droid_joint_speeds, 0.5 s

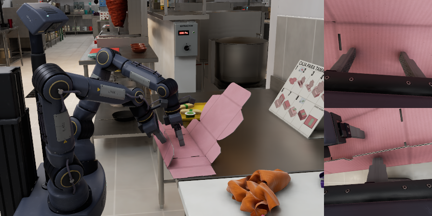R joints -28 3 3 118 -30 39 50, 414 -68 859, 49 25 -83, 2 -96 -27, 0. L joints -28 31 4 89 -29 63 43, 496 39 817, 22 0 -97, 2 -100 0, 90. Torso joints 278. Base. Camera 294 -1348 1366, 9 95 -28, 99 -10 -2

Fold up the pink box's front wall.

[0.05, 0.12, -0.04, -0.02, -0.02, -0.14, -0.04, 1.00, 0.00, 0.00, 0.00, 0.00, 0.00, 0.00, 0.00, 0.18, 0.000, 0.000, 0.000, 0.000]
